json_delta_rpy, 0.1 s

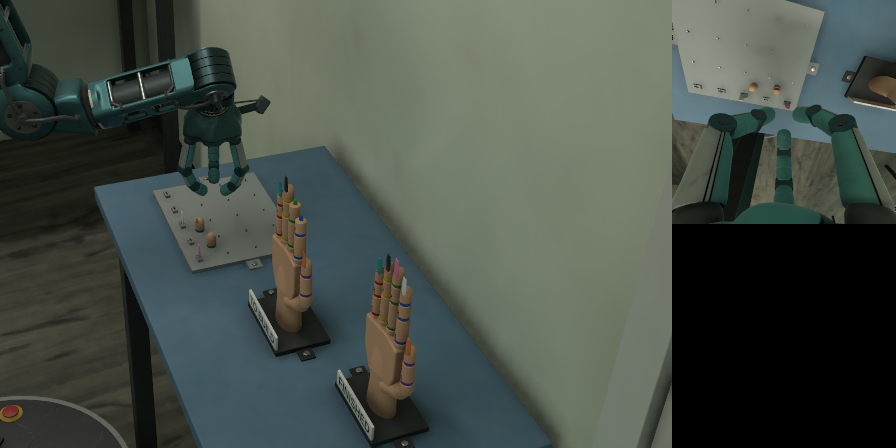R 381 193 144, 0 -1 -100, 35 -94 1, 25, tips 0 -21 152, 18 10 152, -18 10 152. Base. Camera 905 -1133 1088, -19 79 -58, 96 27 5

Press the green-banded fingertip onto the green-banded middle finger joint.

{"arm": {"position": {"x": -2.9, "y": 2.3, "z": -16.5}, "rotation": {"roll": 0.0, "pitch": 0.1, "yaw": 2.5}}}
